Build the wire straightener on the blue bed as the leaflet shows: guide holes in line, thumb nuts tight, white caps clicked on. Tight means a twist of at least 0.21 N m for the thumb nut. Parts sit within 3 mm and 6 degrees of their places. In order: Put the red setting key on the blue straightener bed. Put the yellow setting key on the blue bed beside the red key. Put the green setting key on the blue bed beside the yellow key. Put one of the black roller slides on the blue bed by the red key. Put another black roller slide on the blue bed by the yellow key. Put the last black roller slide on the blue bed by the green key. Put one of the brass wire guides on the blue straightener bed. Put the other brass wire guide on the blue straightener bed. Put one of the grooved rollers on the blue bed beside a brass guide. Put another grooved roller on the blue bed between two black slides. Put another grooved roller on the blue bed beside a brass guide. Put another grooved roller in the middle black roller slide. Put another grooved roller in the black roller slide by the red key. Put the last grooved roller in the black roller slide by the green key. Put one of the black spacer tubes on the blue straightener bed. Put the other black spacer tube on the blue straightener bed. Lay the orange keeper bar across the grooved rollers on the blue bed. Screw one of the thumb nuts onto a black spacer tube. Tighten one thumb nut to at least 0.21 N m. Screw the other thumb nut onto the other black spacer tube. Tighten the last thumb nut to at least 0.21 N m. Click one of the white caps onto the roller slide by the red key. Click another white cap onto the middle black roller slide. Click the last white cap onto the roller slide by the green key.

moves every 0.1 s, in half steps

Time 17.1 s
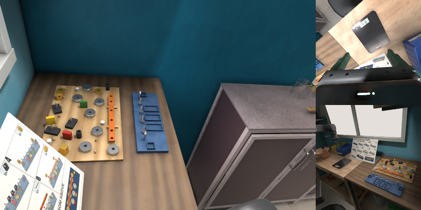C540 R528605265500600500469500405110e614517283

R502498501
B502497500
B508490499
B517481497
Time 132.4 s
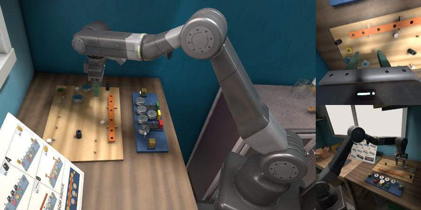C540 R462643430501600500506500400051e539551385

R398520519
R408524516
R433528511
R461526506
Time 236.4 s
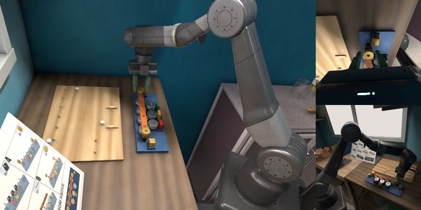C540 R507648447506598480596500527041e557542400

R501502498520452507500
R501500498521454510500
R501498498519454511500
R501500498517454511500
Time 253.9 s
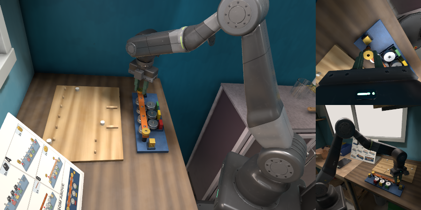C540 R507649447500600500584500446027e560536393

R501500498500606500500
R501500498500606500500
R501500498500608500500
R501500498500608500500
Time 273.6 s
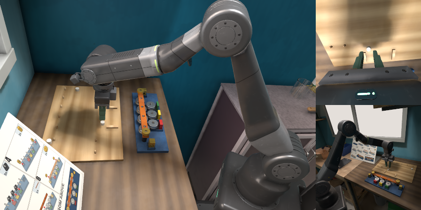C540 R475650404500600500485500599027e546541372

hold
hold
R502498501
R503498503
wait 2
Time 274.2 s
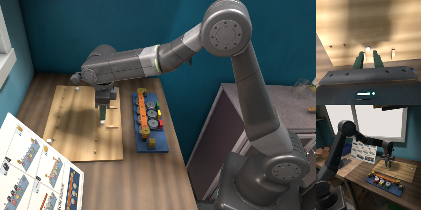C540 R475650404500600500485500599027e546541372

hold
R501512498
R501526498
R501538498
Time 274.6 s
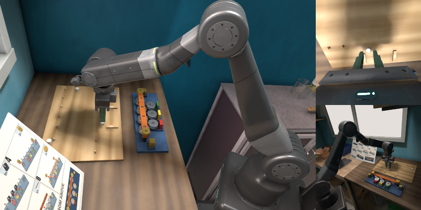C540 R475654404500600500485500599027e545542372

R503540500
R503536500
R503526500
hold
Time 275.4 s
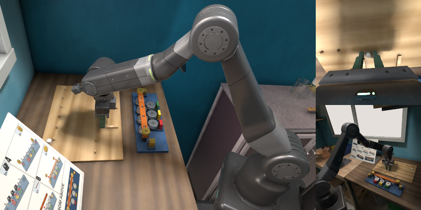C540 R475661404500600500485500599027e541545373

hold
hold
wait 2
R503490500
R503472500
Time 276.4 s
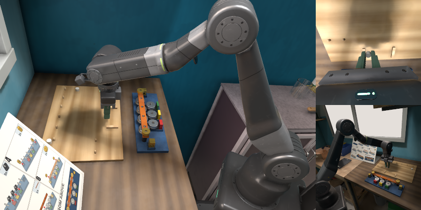C540 R481648404500600500477500597015e550537372

R591458504500478500500
R600472506500478500500
R601482504500476500500
R604492504500476497500
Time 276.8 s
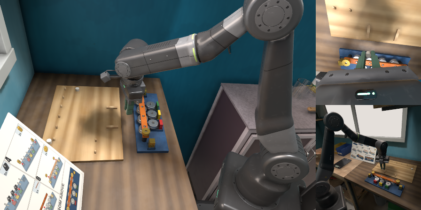C540 R498642405499600500463500593015e566526370

R601500504500478497500
R591508504500478500500
R574512502500482500500
R551516501500490500500
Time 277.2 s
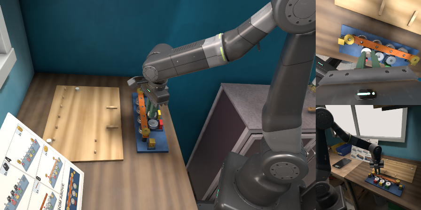C540 R518643406499600500448500585015e577521370

R527514502501496498500
R510506501
hold
hold
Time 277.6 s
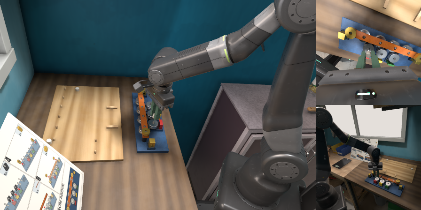C540 R523645406500600500445500584015e578521370

hold
R501508498
R501516498499498502500
R503520500
R502518501
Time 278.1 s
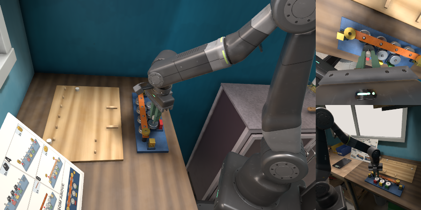C540 R523648406500600500444500583015e576522371

R501518498
R501516498
R501514498
R502512501
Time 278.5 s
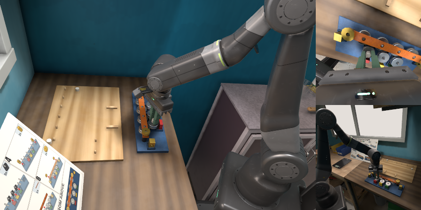C540 R523651406500600500444500583015e573523371

hold
hold
R501502498
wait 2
R501508498
R501512498
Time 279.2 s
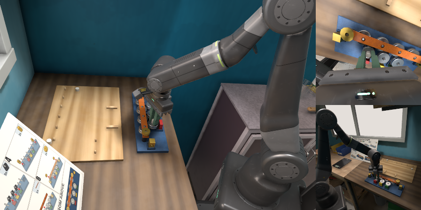C540 R523652406499600500444500583015e573523372

R501516498
R501518498
hold
R501516498
R501508498
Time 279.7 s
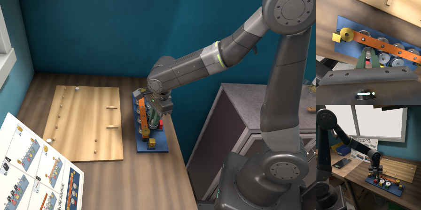C540 R523652406499600500444500583015e573523372

R501498498
R501494498
hold
hold
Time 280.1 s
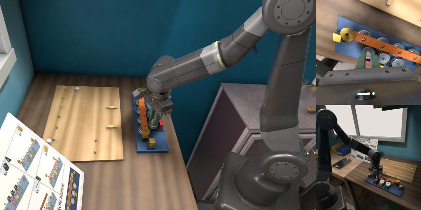C540 R523652406500600500444500583015e573523372

R500494500
hold
hold
R503498500
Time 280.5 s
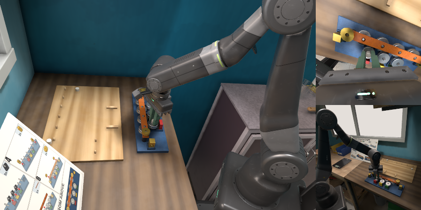C540 R523652406500600500444500583015e573523372

R503500500500500500510
R501500498500500500509
hold
hold
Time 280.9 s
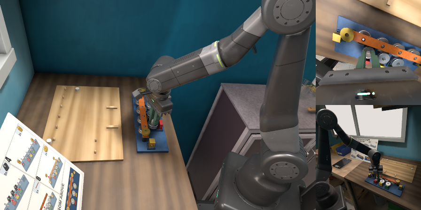C540 R523652406500600500444500583024e573523372

hold
hold
R502496501
R503480500
R499462502
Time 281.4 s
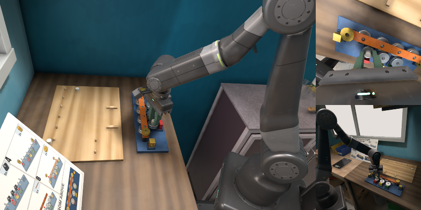C540 R523651406500600500444500583024e574523371

R482452509501492498500
R462452520501482498500
R440464531503474497500
R428478539504468495503
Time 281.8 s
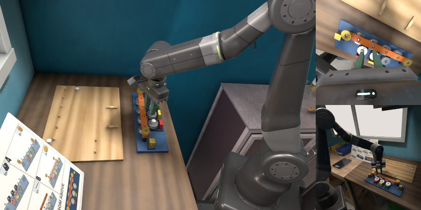C540 R515641410501600501435500576024e574523372

R421490541504464495500
R421494541505462497500
R421496541505464497500
R421496541505464497500
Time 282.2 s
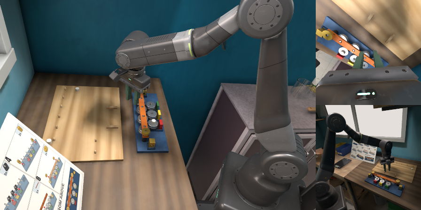C540 R498640419504600505417501556027e562530376

R421500541506464500500
R421500541506464500500
R421502541506464500500
R421504541506462500500
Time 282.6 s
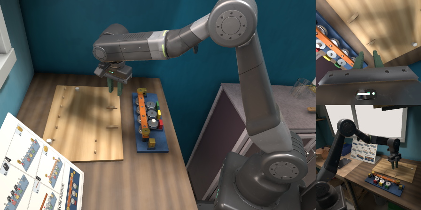C540 R481640428504599509405500532027e550540380

R421504541507462501500
R421506541507464501500
R421508541506464500500
R420510542507464501500
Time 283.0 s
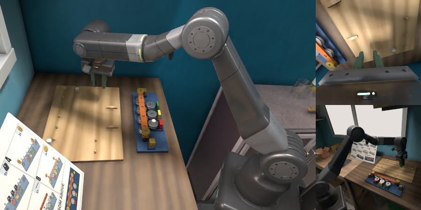C540 R464642437501599514400501505027e538552385

R420512540507464501500
R421514538506464502500
R427518538506466502500
R435522534506468502500
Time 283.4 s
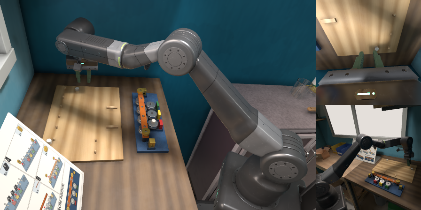C540 R447645446497598518402501479027e527569389

R454526524503478503500
R473524514503488503500
R489512507
R497502500
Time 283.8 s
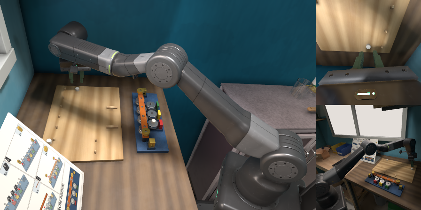C540 R439650450494598520405500468027e523581391

hold
hold
R502512501
R502524501
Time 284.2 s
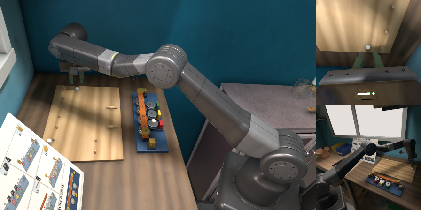C540 R439650450493598520405500468027e522581392

R503538500
R501540498
R501536498
R501524498
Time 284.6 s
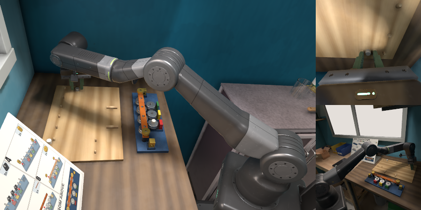C540 R439660450493598520405500468027e521584392

R503512500
hold
hold
R501498498500500500473
hold
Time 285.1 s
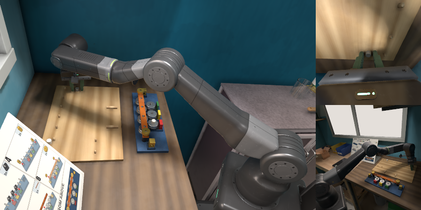C540 R439661450493598520405500468027e521584392

hold
hold
hold
hold
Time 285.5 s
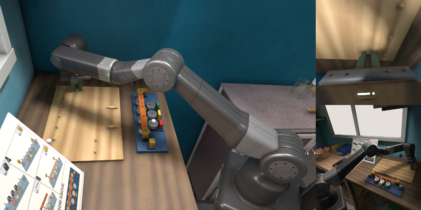C540 R439661450494598520405500468015e521585392

R503494500
R504478498
R507458498500498500500
R526440491500488500500
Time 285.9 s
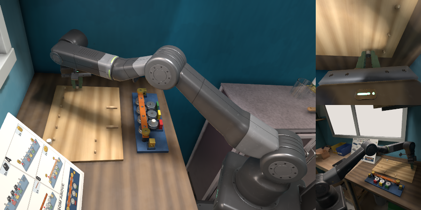C540 R440655450493598520406500467015e522582392

R548432483500480500500
R572436474500474500500
R588452467500472500500
R598466465500472500500
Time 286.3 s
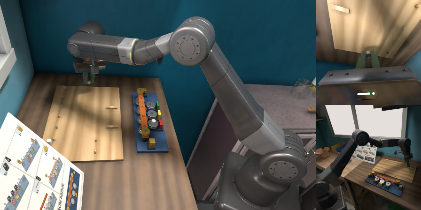C540 R456644444489598518414500449015e534558388

R602474463498470499500
R602482463498470499500
R602486463498470499500
R602490463498470499500
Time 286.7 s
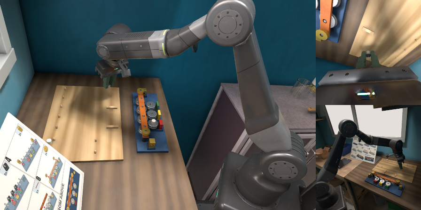C540 R477640436485598515427499431015e551539383

R602494463501470498500
R603498461501472498500
R603500461498472499500
R603502464498470499500
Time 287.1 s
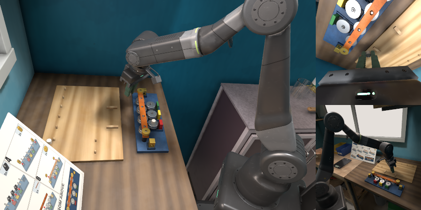C540 R499640428482598511444500417015e567528378

R602506463500470500500
R596510463500472500500
R587512468498476499500
R563516478500484497500
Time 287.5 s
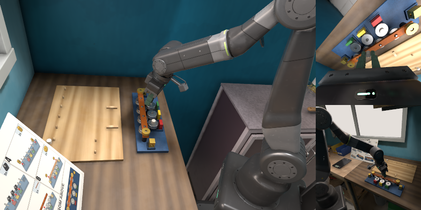C540 R518642421480598508461499408015e580521374

R541516485501490498500
R519510493
hold
R501500498
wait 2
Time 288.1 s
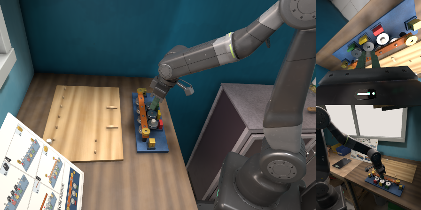C540 R521644419481598508464500407015e582520373

hold
R501508498
R503516500
R503520500
R501518498499500502500
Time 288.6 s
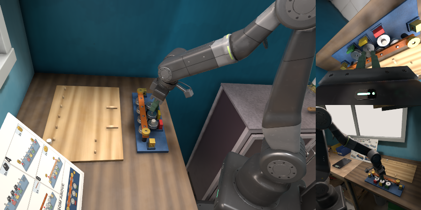C540 R521647419481598508464500407015e580521374

R501516498
R500514500
R501514498
R501512498
